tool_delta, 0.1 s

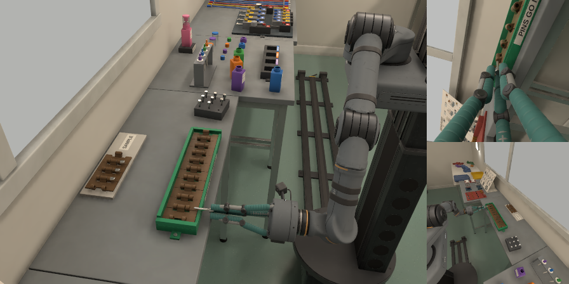R 9 689 648, -99 0 17, 15 50 86, 10. Base. Camera 721, 0 59 81, 100 0 0

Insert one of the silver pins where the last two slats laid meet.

R498501507500500500490 B500500500
